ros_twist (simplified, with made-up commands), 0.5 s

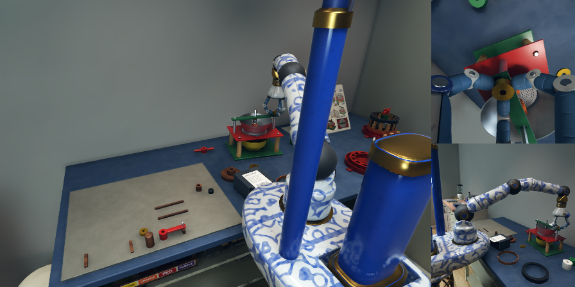R 624 -260 196, 1 0 -100, -50 87 0, 25, tips 0 -22 133, 18 10 134, -17 10 133. Base. Camera -415 500 686, 82 -34 -47, -39 -92 0

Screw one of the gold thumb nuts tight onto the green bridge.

twist: {linear: {x: 0.002, y: -0.001, z: -0.001}, angular: {x: 0.01, y: 0.00, z: -1.96}}
gripper: {position: 0.006}
thumb: {thumb_x: 0.000, thumb_y: 0.023, thumb_z: -0.012}
index: {index_x: -0.024, index_y: -0.014, index_z: -0.017}
middle: {middle_x: 0.018, middle_y: -0.011, middle_z: -0.016}
cmd_vel: {linear: {x: 0.000, y: 0.000}, angular: {z: 0.000}}
